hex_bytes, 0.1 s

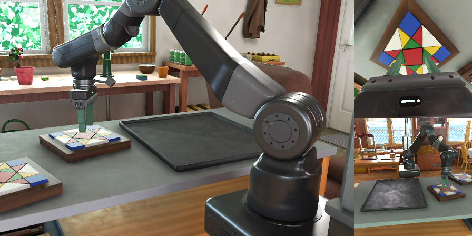R -285 341 1139, 0 100 0, -7 0 -100, 63. Base. Camera 1278, 1 26 96, 100 -2 0

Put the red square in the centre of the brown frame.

86A80171F8008008002D7800800800
